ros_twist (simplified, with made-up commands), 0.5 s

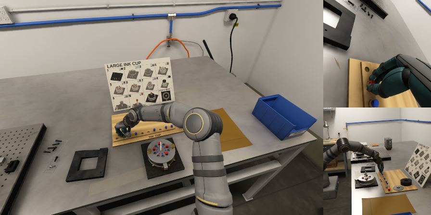R 567 194 34, 0 0 -100, 66 75 0, 5, tips 13 30 104, 20 48 105, 6 47 106. Base. Camera 22 136 661, 73 -21 -65, -27 -96 0

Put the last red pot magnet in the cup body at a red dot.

twist: {linear: {x: -0.035, y: -0.028, z: 0.063}, angular: {x: 0.00, y: 0.00, z: 0.16}}
gripper: {position: 0.000}
thumb: {thumb_x: 0.000, thumb_y: 0.000, thumb_z: 0.000}
index: {index_x: 0.000, index_y: 0.000, index_z: 0.000}
middle: {middle_x: 0.000, middle_y: 0.000, middle_z: 0.000}
cmd_vel: {linear: {x: 0.000, y: 0.000}, angular: {z: 0.000}}
